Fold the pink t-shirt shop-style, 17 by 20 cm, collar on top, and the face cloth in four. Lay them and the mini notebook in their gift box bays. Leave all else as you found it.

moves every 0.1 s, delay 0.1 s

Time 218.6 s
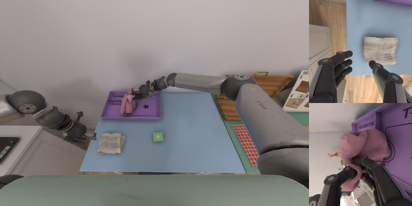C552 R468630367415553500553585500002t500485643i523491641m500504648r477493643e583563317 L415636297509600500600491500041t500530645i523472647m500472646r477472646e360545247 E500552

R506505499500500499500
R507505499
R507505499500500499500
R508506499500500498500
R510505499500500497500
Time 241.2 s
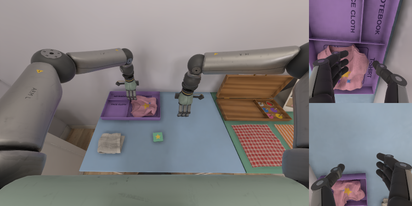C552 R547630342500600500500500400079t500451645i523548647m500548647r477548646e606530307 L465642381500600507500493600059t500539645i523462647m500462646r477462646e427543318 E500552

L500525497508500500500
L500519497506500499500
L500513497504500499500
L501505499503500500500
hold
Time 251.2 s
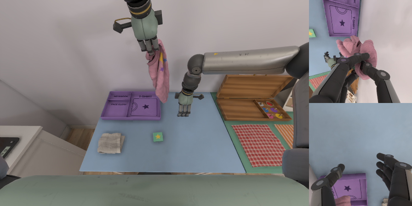C552 R547630342500600500500500400079t500451645i523548647m500548647r477548646e605530307 L502544357517587547496453588000t500503644i523511640m500487650r477506643e424483289 E500552

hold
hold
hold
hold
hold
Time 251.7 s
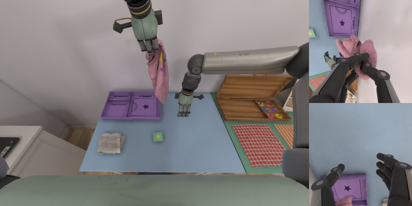C552 R547630342500600500500500400079t500451645i523548647m500548647r477548646e605530307 L502544357517587547496453588000t500503644i523511640m500487650r477506643e424483288 E500552

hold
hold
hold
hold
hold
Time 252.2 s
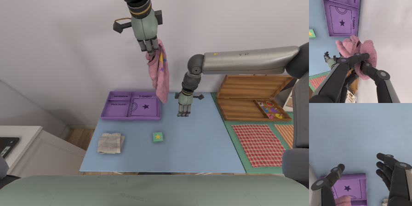C552 R547630342500600500500500400079t500451645i523548647m500548647r477548646e605530307 L502544357517587547496453588000t500503644i523511640m500487650r477506643e424483288 E500552

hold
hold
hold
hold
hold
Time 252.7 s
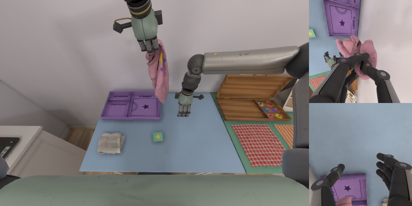C552 R547630342500600500500500400079t500451645i523548647m500548647r477548646e605530307 L502544357517587547496453588000t500503644i523511640m500487650r477506643e424483288 E500552

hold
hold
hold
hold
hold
B500499500
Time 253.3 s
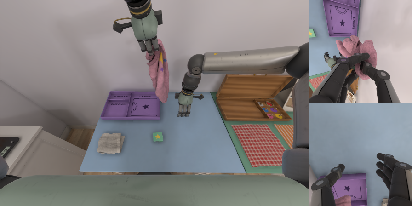C552 R547630342500600500500500400079t500451645i523548647m500548647r477548646e605530307 L502544357517587547496453588000t500503644i523511640m500487650r477506643e424483288 E500552

B498494500
B494483500
B490471500
B486459500
B482451500
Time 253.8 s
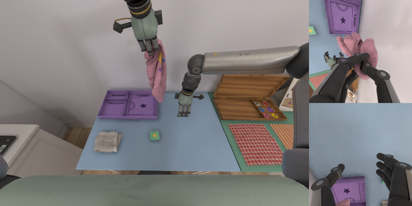C552 R548630342500600500500500400079t500451645i523548647m500548647r477548646e608530306 L502544357517587546496454588000t500503644i523511640m500487650r477506643e426483288 E500552

B480444500
B479440499
B479440500
R499500500 B479442500
B480445500
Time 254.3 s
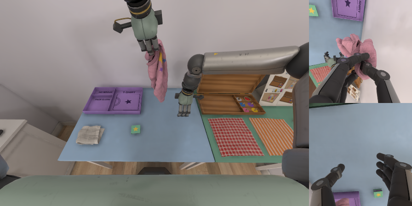C552 R547630342500600500500500400079t500451645i523548647m500548647r477548646e605530307 L501544357517587547496453588000t500503644i523511640m500487650r477506643e424483289 E500552

B482452499
B486460499
B490470500
B493481500
hold
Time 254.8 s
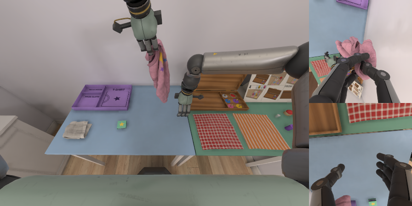C552 R546630343500600500500500400079t500451645i523548647m500548647r477548646e603530308 L501544357516587547496453588000t500503644i523511640m500487650r477506643e422483289 E500552

hold
hold
hold
hold
hold
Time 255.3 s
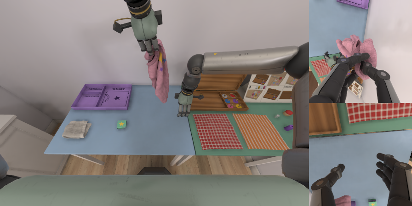C552 R547630342500600500500500400079t500451645i523548647m500548647r477548646e606530307 L502544357517587547496453588000t500503644i523511640m500487650r477506643e425483288 E500552

hold
hold
hold
hold
hold
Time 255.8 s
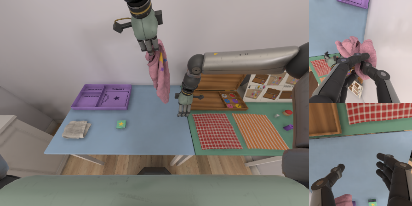C552 R547630342500600500500500400079t500451645i523548647m500548647r477548646e606530307 L502544357517587547496453588000t500503644i523511640m500487650r477506643e424483288 E500552

hold
L500499498
hold
hold
hold
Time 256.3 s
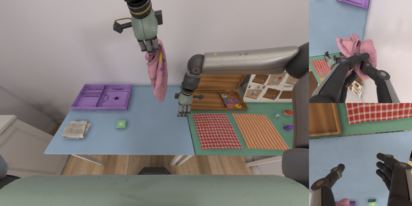C552 R547630342500600500500500400079t500451645i523548647m500548647r477548646e605530307 L502544357517587547496453588000t500503644i523511640m500487650r477506643e424483288 E500552

hold
hold
hold
hold
hold
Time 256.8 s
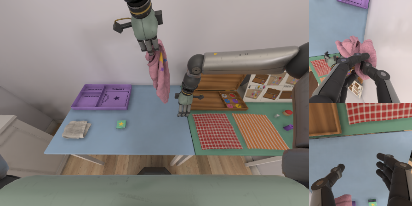C552 R547630342500600500500500400079t500451645i523548647m500548647r477548646e605530307 L502544357517587547496453588000t500503644i523511640m500487650r477506643e424483288 E500552

hold
hold
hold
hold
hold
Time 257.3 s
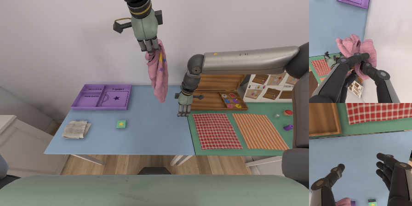C552 R547630342500600500500500400079t500451645i523548647m500548647r477548646e605530307 L502544357517587547496453588000t500503644i523511640m500487650r477506643e424483288 E500552

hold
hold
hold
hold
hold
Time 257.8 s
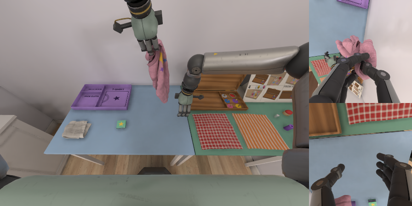C552 R547630342500600500500500400079t500451645i523548647m500548647r477548646e605530307 L502544357517587547496453588000t500503644i523511640m500487650r477506643e424483288 E500552

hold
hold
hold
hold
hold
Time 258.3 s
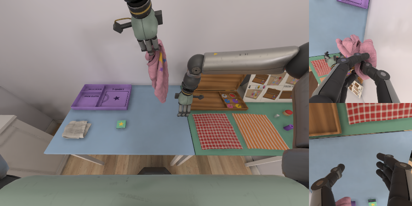C552 R547630342500600500500500400079t500451645i523548647m500548647r477548646e605530307 L502544357517587547496453588000t500503644i523511640m500487650r477506643e424483288 E500552

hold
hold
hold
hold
R505496501500500501500t500504500i500497500m500496500r500496500 L502501499
R512492504500500502500t500507500i500494500m500493500r500493500 L505504499
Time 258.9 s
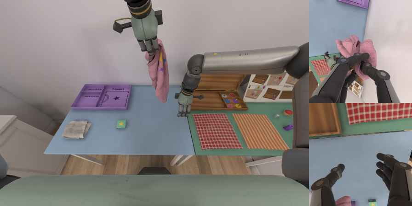C552 R548630342499600500500500400079t500451645i523547647m500547647r477547646e606530307 L502544357517587547496453588000t500503644i523511640m500487650r477506643e425483289 E500552

R518489507500500503500t500510500i500490500m500490500r500490500 L509507499499500499500
R522487508500500504500i500495500m500495500r500495500 L511509499
R526484510500500504500t500501500i500495500m500495500r500495500 L512510500499501499500
R528482511500500505500t500502500i500497500 L513511500498501499500
R529482511500500505500i500499500m500499500r500499500 L513512500
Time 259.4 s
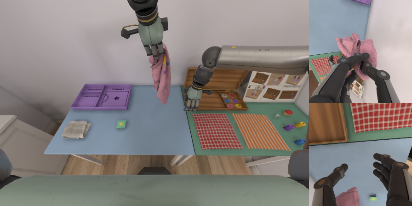C552 R558624347493600500500500400063t500459645i523540647m500539647r477539646e614528301 L507549357518588545496455589000t500503644i523511640m500487650r477506643e427485291 E500552

R529482512501500505500t500508499i500496500m500497500r500497500 L514512500499500499500
R529483511500500505500t500502500i500499500m500499500r500499500 L514512500499500499500
R528483510500500504500t500504500i500497500m500497500r500497500 L513511499498500499500
R526483510500500504500t500499500i500500499m500500499r500500501e507494491 L511510499
R523486509500500504500m500501500r500501500 L509509500499501499500
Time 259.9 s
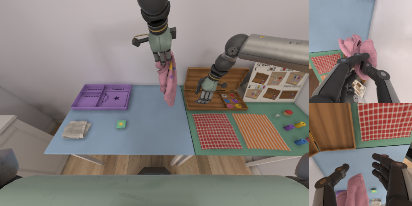C552 R575614354483598500500500400056t500463645i523536647m500536647r477536647e624526291 L515556358519589542496459591000t500503644i523511640m500487650r477506643e434488297 E500552

R518488508500500503500i500501500m500501500r500501500 L507507500
R513491505500500502500 L505505499499500499500
R506494502 L503502499
hold
L499499498
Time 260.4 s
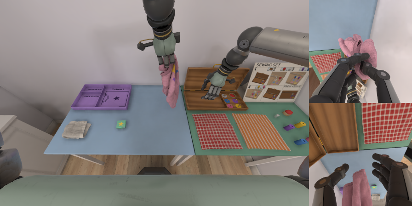C552 R581610357479598500500500400058t500462645i523537647m500537646r477537647e625526289 L519559358520589540496460591000t500503644i523511640m500487650r477506643e436490298 E500552

hold
hold
R499499499
hold
hold
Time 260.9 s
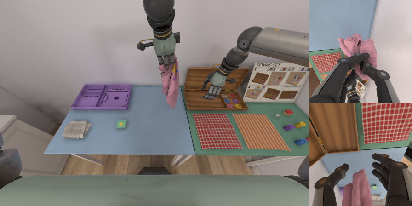C552 R581610357479598500500500400058t500462645i523537647m500537646r477537647e625525289 L519559358520589540496460591000t500503644i523511640m500487650r477506643e436490298 E500552

hold
hold
hold
hold
hold
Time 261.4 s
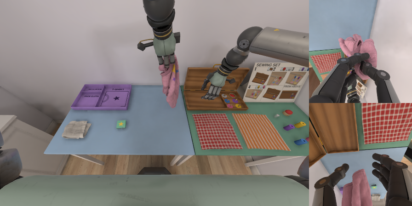C552 R581610357479598500500500400058t500462645i523537647m500537646r477537647e625525289 L519559358520589540496460591000t500503644i523511640m500487650r477506643e436490298 E500552

hold
hold
hold
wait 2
R500499499 L504505499
R501499500 L511511499499500500500
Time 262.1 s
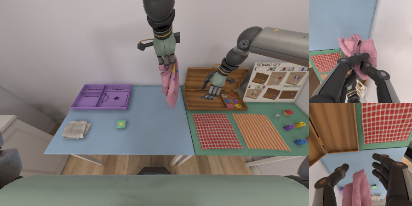C552 R581610357479598500500500400058t500462645i523537647m500537646r477537647e625525290 L519559358520589540496460591000t500503644i523511640m500487650r477506643e436490298 E500552

R502499500 L515517499497500500500
R502499501 L516521499497501500500
R501499502 L513526499496501500500
R499499502 L507529499496500500500e511514511
R497500503500500498500 L498530500496500499500e503514510
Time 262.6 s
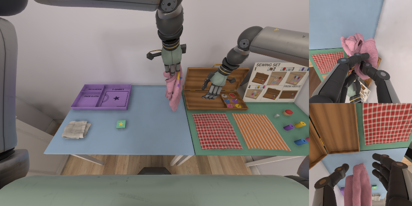C552 R582610358479598500500500400058t500462645i523537647m500537646r477537647e625525290 L527573358520592534496466594000t500503644i523511640m500487650r477506642e444496304 E500552

R496500504 L492532499496501499500
R494501506501500498500 L486533499496501499500i500501500
R492503507501500498500 L482532499496500500500
R492504507500500497500 L480531500496500500500
R491504506500500497500 L480530499496501500500
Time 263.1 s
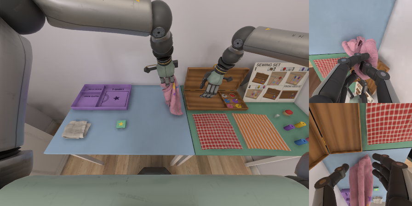C552 R580612362483599500500500400058t500462645i523537647m500537646r477537647e620525294 L520591358521594526497474596000t500503644i523512641m500487650r477506642e439505309 E500552

R490504506500500497500 L480528499496501500500
R489505507500500497500 L479527499496500500500
R487506507500500497500 L478527499496500500500
R484507506500500497500 L477525500496500500500
R482508506501500496500 L475525500497500500500e486512503
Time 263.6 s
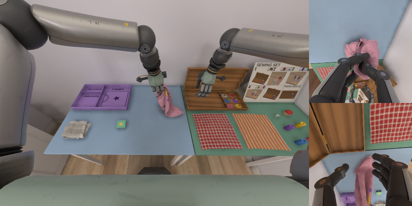C552 R574616366489599499500499400058t500462645i523537647m500537646r477537647e613526301 L509606358520596519498481598000t500502643i523512640m500486650r477507642e431513312 E500552

R481508507501500496500 L474524500497501500500
R478509507500500497500 L472523500496501500500
R476511507500500497500 L472523501496500500500
R475512508500500496500 L470522501497500500500
R475512507500500497500 L470520501497500500500
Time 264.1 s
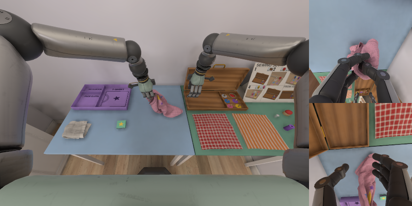C552 R563622371495600500500500400058t500462645i523537647m500537646r477537647e601528309 L494620359520597513499487599000t500502643i523512640m500486650r477507642e421520312 E500552

R475511506501500497500 L471518500497501500500
R477511505501500497500 L474515500497501500500
R481508504500500498500 L478512500497500500500
R487507503 L483508500
R493503501500500499500 L491504499
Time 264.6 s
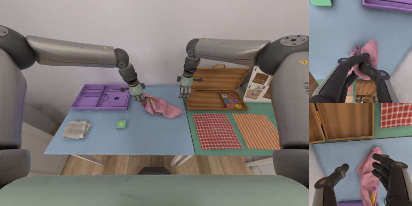C552 R552627374499600500500500400058t500462645i523537647m500537646r477537647e590532314 L482628359521598507499493600000t500502643i523512640m500486650r477507642e414525311 E500552

hold
L501499499500500500500
hold
L500499499
hold
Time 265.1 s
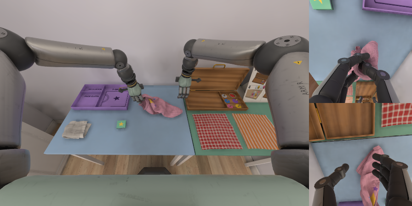C552 R551628374500600500500500400058t500462645i523537647m500537646r477537647e589532315 L481628360521598507499493600000t500502643i523512640m500486650r477507642e413525311 E500552

hold
hold
R498500500501504500500t500499500
R496501501501508500500i500501500m500501500r500501500
R494501501500510500500
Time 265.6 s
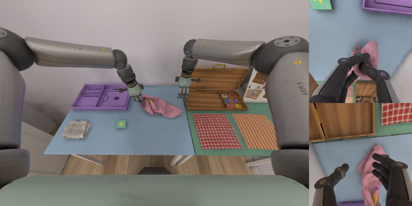C552 R551628375500600500495500400058t500461645i523537647m500537646r477537647e589533315 L481628359521598507499493600000t500502643i523512640m500486650r477507642e413525311 E500552

R492502502500513500500t500499500
R490502503500515500500
R491502503500517500500
R491503502500518500500
R490503502500518500500e485505504
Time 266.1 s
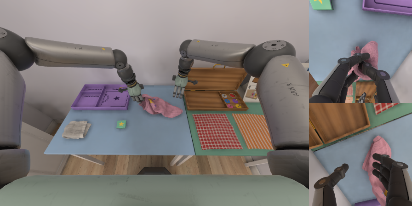C552 R546630377500600500466500406059t500461645i523538647m500538646r477538647e584536317 L481628359521598507499493600000t500502643i523512640m500486650r477507642e413525311 E500552

R490503503500517500500e484501504 Le505498501
R490503503500517500500e484500503
R491503502500517500500
R491503501500517500500
R491503500500518500500
